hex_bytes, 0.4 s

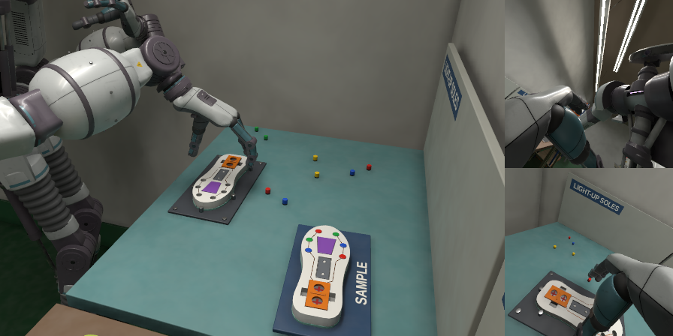R -65 441 874, 7 99 10, 95 -4 -30, 119, tips 22 -13 152, 34 128 154, 9 130 154. L -437 180 1163, -78 -1 -63, -52 57 64, 119, tips 21 13 152, 30 -130 154, 6 -130 154. Base. Camera 525, 1 48 88, 100 -1 0

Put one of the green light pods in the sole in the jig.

A497DB83B81F7DC7853B28028BD8087FD74A8037FF73F805800800800800800800000800800800800800800800800800800800800
